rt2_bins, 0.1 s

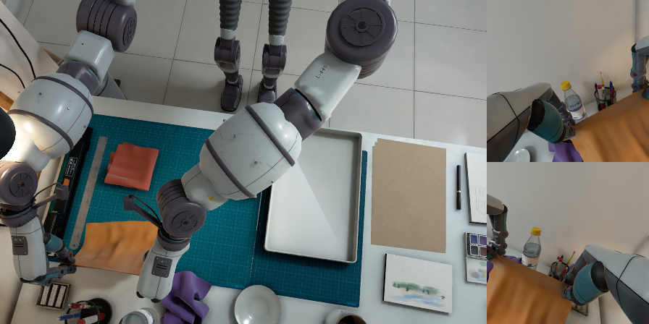R 967 -320 170, 13 20 -97, 99 2 14, 0, tips 21 48 154, 31 64 155, 6 60 154. L 968 -115 171, 13 -21 -97, -99 0 -13, 0, tips 24 -47 154, 31 -64 155, 6 -59 154. Base. Camera 924 78 1038, -29 -3 -96, -14 99 1

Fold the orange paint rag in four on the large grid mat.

0 128 128 128 128 128 128 255 128 128 128 128 128 128 128 128 128 128 128 128 128 128 128 254 128 128 128 128 128 128 128 128 128 128 128 128
